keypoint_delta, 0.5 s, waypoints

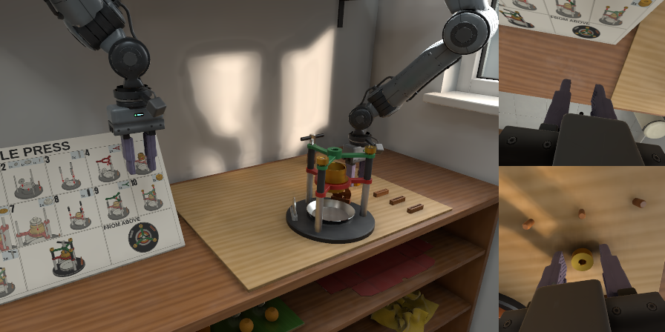R 339 478 1120, 1 100 0, 86 0 51, 46. L -218 267 709, 0 100 0, 86 0 51, 30. Base. Camera 505, 0 36 93, 100 1 0

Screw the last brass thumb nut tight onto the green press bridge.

R500503498534500523465500482 L500500500 B500500500
